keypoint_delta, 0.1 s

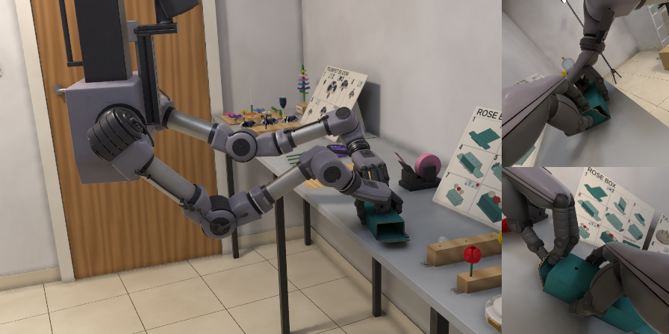R 306 593 1486, 20 95 23, 97 -22 7, 68, tips 15 5 124, 24 89 125, 5 88 125, -12 43 56, -28 40 51. L 293 565 1561, 8 93 -35, -19 36 91, 2, tips 14 -39 123, 21 -55 124, 5 -57 124, -12 -60 122, -30 -57 109. Base. Camera 1419, -2 28 96, 100 6 0

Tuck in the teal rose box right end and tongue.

R500502500514497502485504500t503533495i499484499m499486498r500500501l500500500 L497501526507485463504483473t501495498i500501500m500501500r500502499l500500500 B500500500
